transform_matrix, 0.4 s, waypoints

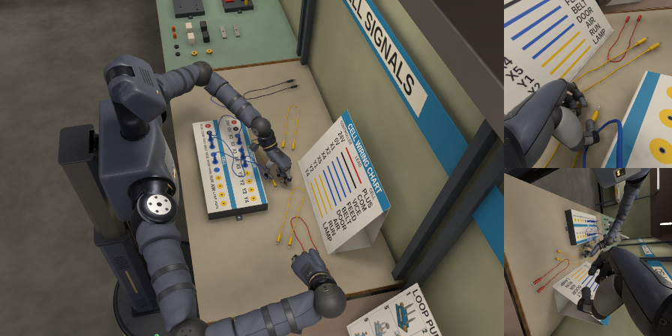R 459 -402 291, 47 31 -83, -51 86 3, 13, tips 17 27 106, 17 66 108, 6 44 74, -10 40 66, -21 39 60. L 493 95 17, -20 -25 -95, -79 61 0, 14, tips 18 -27 106, 18 -67 107, 6 -43 74, -10 -40 66, -21 -39 60. Base. Camera 185 -860 1385, 13 60 -79, 98 -21 1
right matrix: -0.717 -0.512 0.473 0.459 -0.409 0.859 0.309 -0.402 -0.564 0.028 -0.825 0.291; gripper: 0.013; thumb: 0.017 0.027 0.106; index: 0.017 0.066 0.108; middle: 0.006 0.044 0.074; ring: -0.010 0.040 0.066; little: -0.021 0.039 0.060
left matrix: -0.575 -0.794 -0.197 0.493 -0.753 0.607 -0.254 0.095 0.321 0.002 -0.947 0.017; gripper: 0.014; thumb: 0.018 -0.027 0.106; index: 0.018 -0.067 0.107; middle: 0.006 -0.043 0.074; ring: -0.010 -0.040 0.066; little: -0.021 -0.039 0.060
base: 0.000 0.000 0.000

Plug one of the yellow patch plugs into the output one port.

right matrix: -0.717 -0.512 0.473 0.458 -0.409 0.859 0.309 -0.401 -0.564 0.028 -0.825 0.291
left matrix: -0.613 -0.767 -0.188 0.484 -0.734 0.641 -0.222 0.097 0.291 0.002 -0.957 -0.005; gripper: 0.013; thumb: 0.018 -0.028 0.106; index: 0.017 -0.068 0.107
